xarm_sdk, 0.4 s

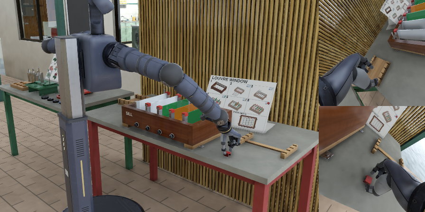R 444 -553 28, -1 0 -100, 97 24 -1, 22, tips 15 21 124, 15 73 125, 7 44 74, -10 41 65, -21 39 59. L 340 419 328, 0 0 -100, -96 30 0, 20, tips 15 -22 124, 15 -72 126, 6 -44 74, -10 -40 66, -22 -40 59. Base. Camera -621 -1609 683, 52 81 -28, 84 -54 -1
right.set_servo_cartesian([444.1, -552.5, 27.6, -179.5, 0.1, 103.8])
right.set_gripper_position(197)
right.move_thumb(15.0, 21.0, 124.4)
right.move_index(15.3, 72.8, 125.4)
right.move_middle(6.5, 43.7, 73.9)
right.move_ring(-10.2, 40.6, 65.5)
right.move_little(-21.5, 38.8, 59.5)
left.set_servo_cartesian([340.0, 418.6, 328.4, -179.9, 0.1, -107.2])
left.set_gripper_position(181)
left.move_thumb(14.8, -22.2, 124.2)
left.move_index(15.3, -71.6, 125.7)
left.move_middle(6.2, -43.7, 74.3)
left.move_ring(-9.5, -40.0, 65.7)
left.move_little(-21.7, -39.6, 59.0)
base.move(0.0, 0.0, 0.0)

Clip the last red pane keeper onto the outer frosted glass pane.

right.set_servo_cartesian([443.8, -551.8, 17.1, -179.5, 0.2, 103.9])
right.move_thumb(15.0, 20.8, 124.4)
right.move_index(15.3, 72.9, 125.4)
right.move_middle(6.5, 42.8, 73.3)
right.move_ring(-10.2, 40.6, 65.6)
right.move_little(-21.5, 39.5, 59.5)
left.set_servo_cartesian([339.7, 418.7, 328.4, -179.8, 0.1, -107.2])
left.set_gripper_position(176)
left.move_index(15.2, -71.2, 125.7)
left.move_middle(6.0, -43.1, 73.9)
left.move_ring(-9.6, -39.9, 65.7)
left.move_little(-21.6, -39.6, 59.1)
